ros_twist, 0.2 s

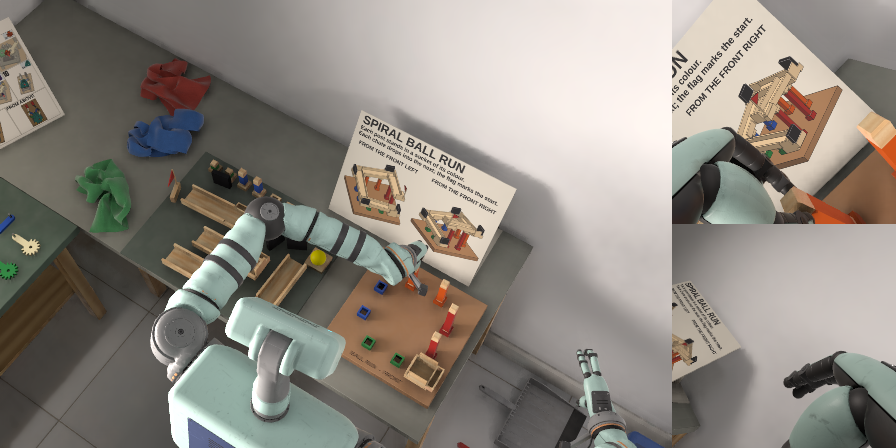R 457 -462 1043, 49 29 -82, 71 41 57, 81, tips 13 -10 103, 18 89 104, 3 90 105. L 594 -40 850, 4 -1 -100, -100 0 -4, 7, tips 13 -24 105, 13 -51 106, 6 -37 53. Base. Camera -203 -299 2501, 42 25 -87, 53 -85 1

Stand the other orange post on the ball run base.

right_twist: {linear: {x: 0.000, y: 0.000, z: 0.000}, angular: {x: 0.00, y: 0.00, z: 0.00}}
right_gripper: {position: 0.081}
right_thumb: {thumb_x: 0.000, thumb_y: 0.000, thumb_z: 0.000}
right_index: {index_x: 0.000, index_y: 0.000, index_z: 0.000}
right_middle: {middle_x: 0.000, middle_y: 0.000, middle_z: 0.000}
left_twist: {linear: {x: 0.000, y: 0.015, z: 0.050}, angular: {x: 0.00, y: 0.00, z: 0.00}}
left_gripper: {position: 0.011}
left_thumb: {thumb_x: -0.001, thumb_y: 0.018, thumb_z: 0.000}
left_index: {index_x: -0.003, index_y: -0.022, index_z: -0.002}
left_middle: {middle_x: 0.000, middle_y: 0.000, middle_z: 0.000}
cmd_vel: {linear: {x: 0.000, y: 0.000}, angular: {z: 0.00}}
